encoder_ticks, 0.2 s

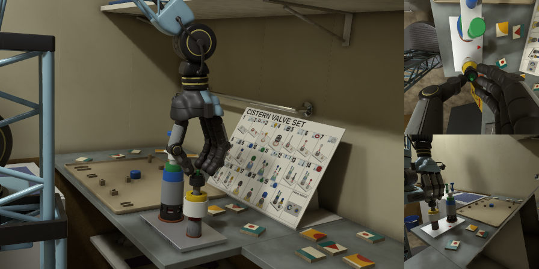R joints 50 7 -43 128 7 41 -12, 58 -480 188, 0 -10 -100, 8 -99 10, 22, tips 0 -23 176, 30 19 178, 0 22 178, -30 19 178. Torso joints 499. Base. Camera -818 -86 447, 89 -41 -19, -40 -91 6
2616,2126,1562,3506,2133,2520,1909,22,0,-23,176,30,19,178,0,22,178,-30,19,178,499,0,0,2048

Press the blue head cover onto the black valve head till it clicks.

2616,2126,1562,3505,2133,2520,1909,18,0,-23,176,30,20,178,0,20,178,-30,19,177,499,0,0,2048
